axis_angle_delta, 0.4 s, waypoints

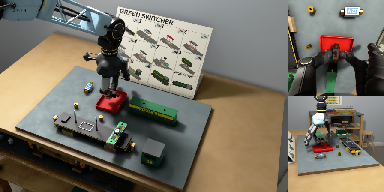R 661 -548 80, 0 0 -100, 94 -33 1, 19, tips 0 -23 176, 30 101 174, 0 19 178, -30 100 175. Camera -246 -617 857, 75 -5 -66, -2 -100 5

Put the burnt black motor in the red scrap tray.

position: 0.2 0.0 -2.0; rotation: 0.90 -0.40 -0.18 0.2; gripper: 0.5; thumb: 0.0 0.7 -0.2; index: 0.0 0.0 0.0; middle: 0.0 -1.1 -0.4; ring: 0.0 0.0 0.0
